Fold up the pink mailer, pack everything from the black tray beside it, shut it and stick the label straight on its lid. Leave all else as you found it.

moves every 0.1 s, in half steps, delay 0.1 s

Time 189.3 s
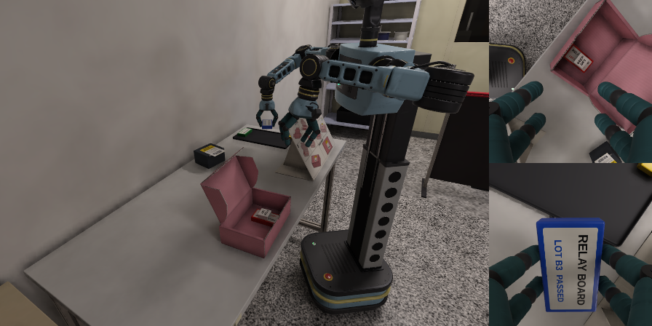C529 R528633607500600500600500497051t518467631i519534631m481534631r481466631e586554655 L542590451480598498404479480052t519534631i519466631m481466631r481534631e614543406

R450478380500462500500
R475488434
hold
hold
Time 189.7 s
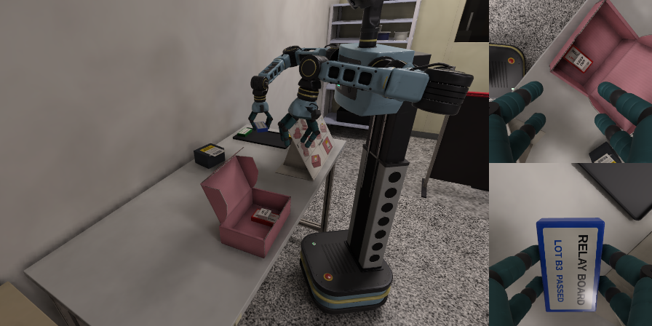C529 R519629589500600501598499518051t518467631i519534631m481534631r481466631e568554645 L541590450480598498404480480052t519534631i519466631m481466631r481534631e614543406

hold
hold
hold
hold
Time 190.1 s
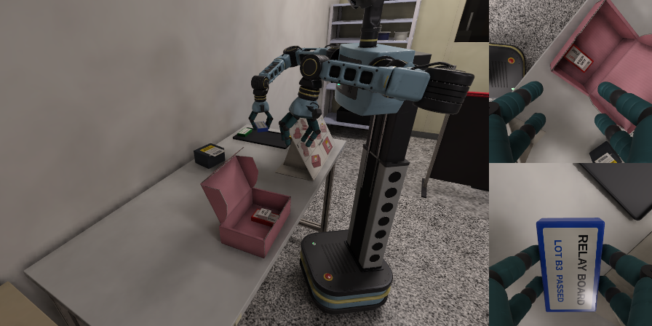C529 R520629589500600500598500518051t518467631i519534631m481534631r481466631e568554645 L542589451479598498404479480052t519534631i519466631m481466631r481534631e614543406

B503506500
B507515500
R501498496 B512527500
B516537500
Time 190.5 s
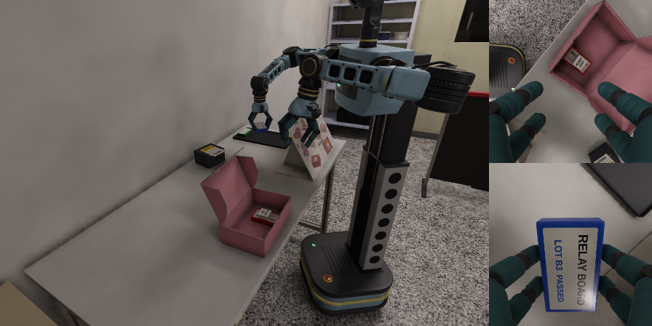C529 R519629586500600500598500518051t518467631i519534631m481534631r481466631e567554642 L541589448479598497404479480052t519534631i519466631m481466631r481534631e613543403

B521547500
B524554500
B526559499
B527561499
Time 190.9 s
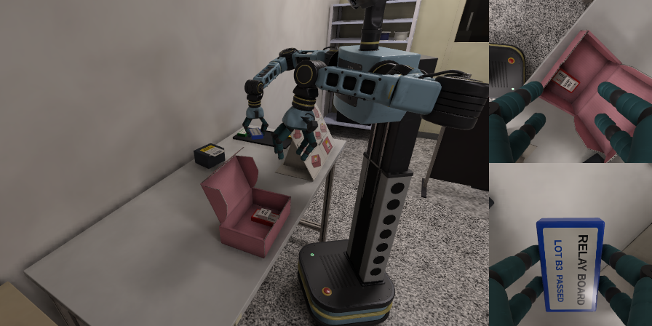C529 R511629564500600500598500518051t518467631i519534631m481534631r481466631e560554623 L533590426480598498404480480052t519534631i519466631m481466631r481534631e606543384

B528562500
B527561500
B526558500
B523552500
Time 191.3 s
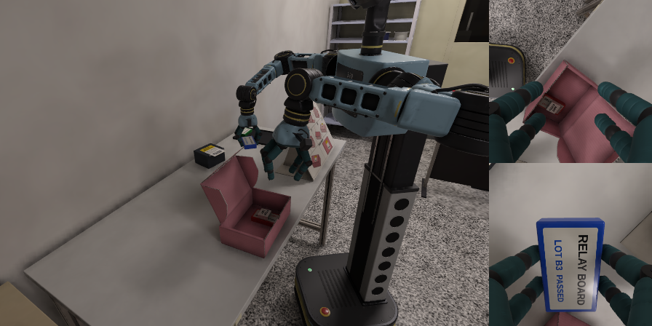C529 R503629541500600500598500518051t518467631i519534631m481534631r481466631e551554597 L525590403479598498404479480052t519534631i519466631m481466631r481534631e597543358

B520544500
B515534500
B511524500
B505513500
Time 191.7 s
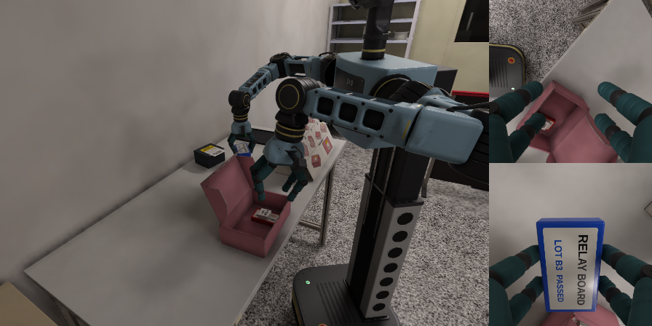C529 R496629519500600501598500518051t518467631i519534631m481534631r481466631e545554577 L518590381480598498404480480052t519534631i519466631m481466631r481534631e591543338

hold
hold
hold
hold
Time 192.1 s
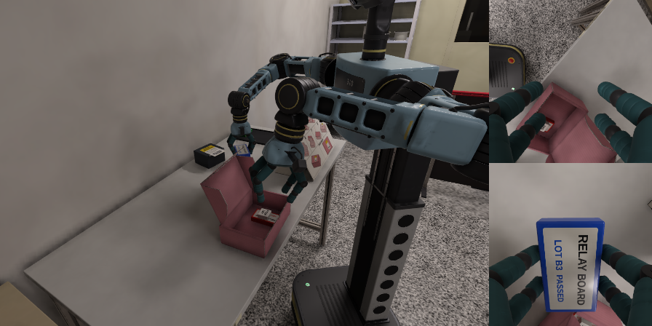C529 R496629518500600500598500517051t518467631i519534631m481534631r481466631e544554574 L518589380479598498404479480052t519534631i519466631m481466631r481534631e590543334

hold
R533508464500486500500
R570516433500474500500
R597522408500464500500
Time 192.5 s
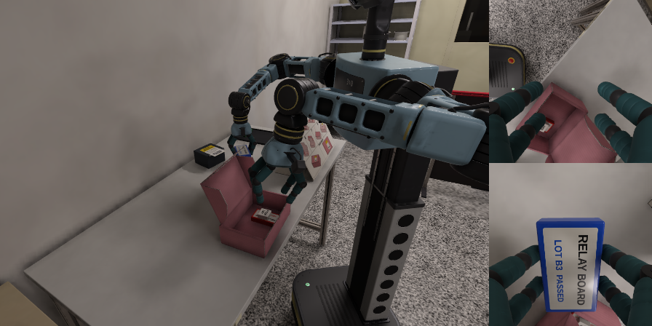C529 R498630515500600500598500521051t518467631i519534631m481534631r481466631e544554574 L517590379480598498404480480052t519534631i519466631m481466631r481534631e590543335

R606524401500460500500
R611524398500460500500
R615522396498462500500e451518447
R613520398498464498500e444520434
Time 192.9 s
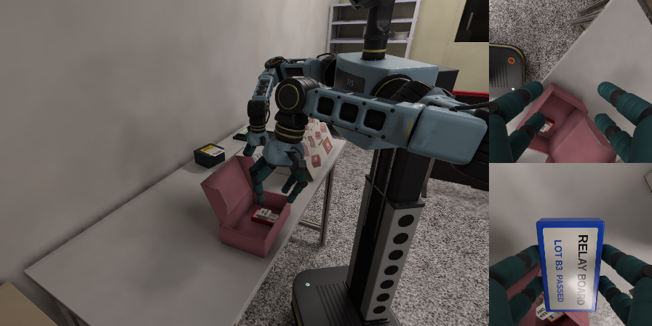C529 R516634498499600501590500543051t518467631i519534631m481534631r481466631e538556569 L518590380479598498404479480052t519534631i519466631m481466631r481534631e590543335

R604520399498464498500e441526417
R579520392498462498500e437528401
R550520382498456500500e437526381
R514520367498452500500
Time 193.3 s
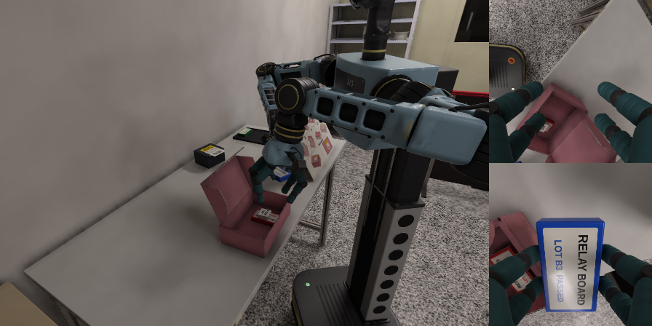C529 R530637483500600501581500559051t518467631i519534631m481534631r481466631e528560556 L518590380480598498404479480052t519534631i519466631m481466631r481534631e589543335

R485518359498450500500
R456514361498454500500
R437510368498458500500
R422508376498464500500
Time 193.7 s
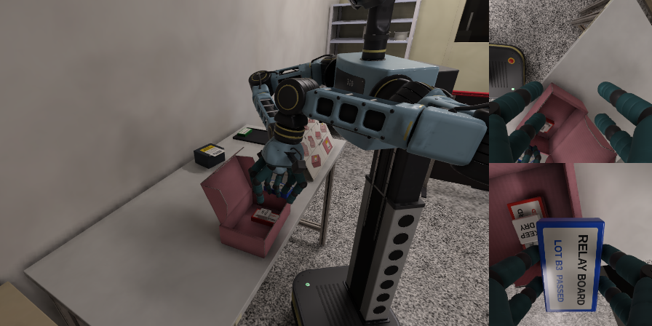C529 R529641458500600501559499581051t518467631i519534631m481534631r481466631e520564532 L517590379480598498404480480052t519534631i519466631m481466631r481534631e589543335

R413508383498472502500
R408508387496482501500
R411510395
R435506427
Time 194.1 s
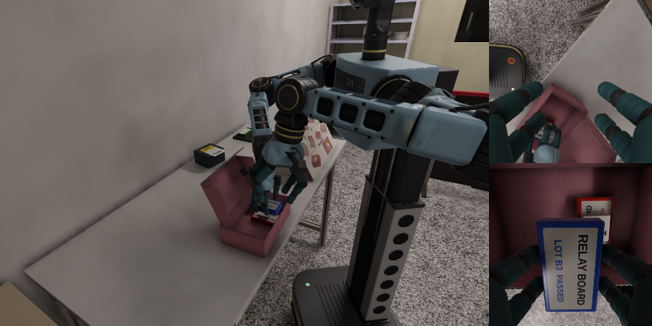C529 R515643437501600502546498589051t518467631i519534631m481534631r481466631e520567512 L518590379480598498404479480052t519534631i519466631m481466631r481534631e589543335

R465502463
hold
hold
hold
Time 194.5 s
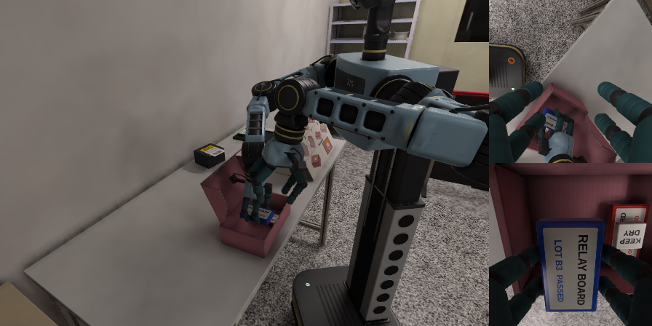C529 R508644430501600500545499589051t518467631i519534631m481534631r481466631e522568503 L518590379479598498404479480052t519534631i519466631m481466631r481534631e589543335

hold
hold
hold
R499498504
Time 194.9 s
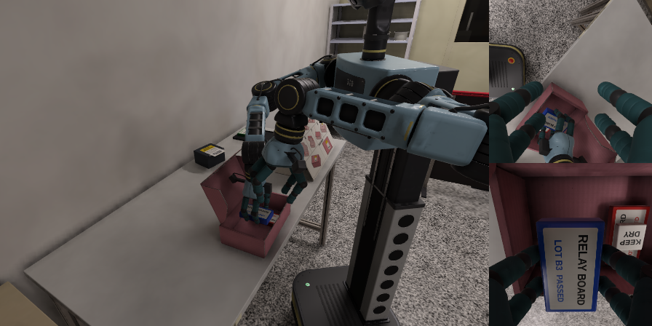C529 R508644430500600500545500589051t518467631i519534631m481534631r481466631e522568503 L518590379479598498404480480052t519534631i519466631m481466631r481534631e589543335

hold
hold
hold
hold
R497562504
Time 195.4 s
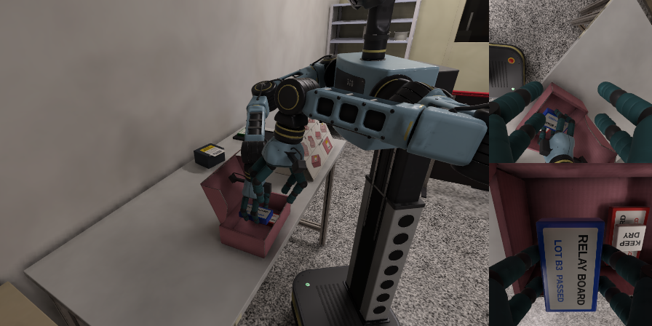C529 R508644430500600500545500589051t518467631i519534631m481534631r481466631e522568503 L518590379479598498404479480052t519534631i519466631m481466631r481534631e589543335

R493620507
R493638507
R497608508t500506499i500491498m500490498r500509498
R499560504t500502500i500497500m500497500r500503500
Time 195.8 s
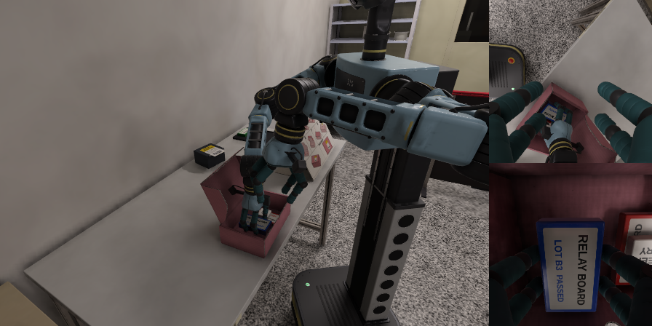C529 R507658431501600500545499589051t518467631i519534631m481534631r481466631e525575500 L518590379479598498404479480052t519534631i519466631m481466631r481534631e589543335

R501528504t500499500i500501500m500501500r500499500
Rt500497500i500503500m500503500r500497500
Rt500495500i500505500m500505500r500495500
R502500502t500491500i500508500m500508500r500491500
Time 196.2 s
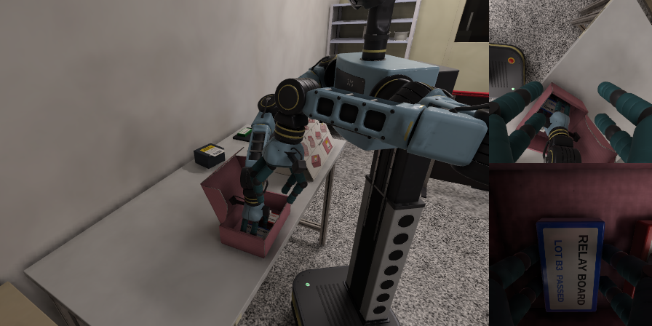C529 R506666431500600500545500589054t518465631i519535631m481535631r481465631e528579498 L518590379479598498404479480052t519534631i519466631m481466631r481534631e589543335

Rt500493500i500506500m500506500r500493500
Rt500496500r500496500
hold
hold
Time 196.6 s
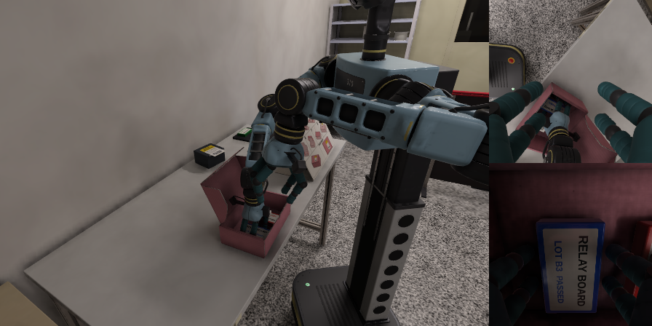C529 R506666431500600500545500589069t518457631i519542631m481542631r481457631e528579498 L518590379480598498404480480052t519534631i519466631m481466631r481534631e589543335

hold
hold
hold
R504498503
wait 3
R502444502
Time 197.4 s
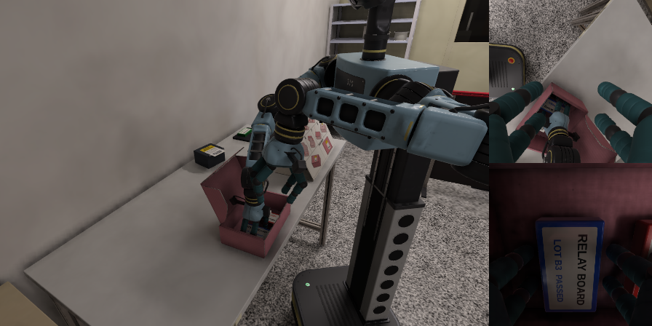C529 R507666431500600500545500589069t518457631i519543631m481542631r481457631e528579498 L518590379479598498404479480052t519534631i519466631m481466631r481534631e589543335

R504394503
R512364504500506500500
R529376512500514500500t500498500i500502500m500502500r500498500
R560412546500530498500
